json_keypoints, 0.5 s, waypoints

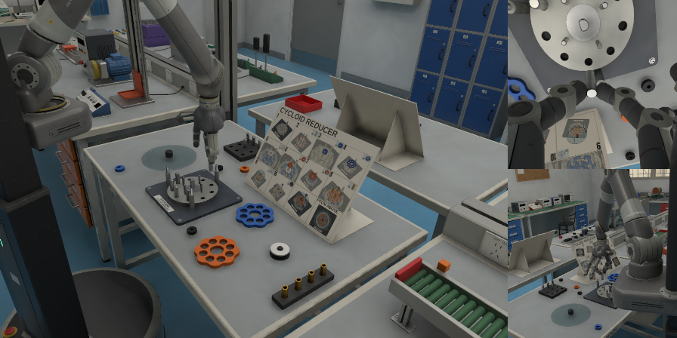R 364 -373 140, 3 4 -100, 63 77 6, 8, tips 0 -18 175, 30 95 176, 0 14 177, -30 97 176. Base. Camera -510 -1119 722, 73 48 -48, 56 -83 2
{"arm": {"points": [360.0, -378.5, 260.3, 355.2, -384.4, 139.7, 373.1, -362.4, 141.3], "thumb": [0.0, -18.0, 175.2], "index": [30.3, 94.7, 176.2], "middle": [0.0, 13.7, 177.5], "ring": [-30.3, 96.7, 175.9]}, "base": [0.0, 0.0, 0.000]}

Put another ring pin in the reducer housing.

{"arm": {"points": [359.6, -378.6, 214.9, 357.8, -381.3, 94.5, 370.5, -365.8, 95.6], "thumb": [0.0, -7.8, 171.0], "index": [30.3, 95.5, 176.4], "middle": [0.0, -2.6, 170.8], "ring": [-30.3, 96.4, 176.1]}}
